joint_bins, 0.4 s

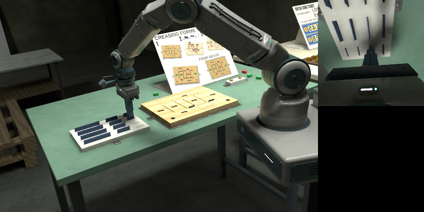R joints 3 46 -38 93 34 52 -74, 550 -261 39, 1 0 -100, 35 -94 0, 1. Torso joints 519. Base. Camera 554 857 517, -10 -92 -38, -98 15 -10

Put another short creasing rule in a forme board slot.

127 125 127 128 126 131 129 0 128 128 128 128
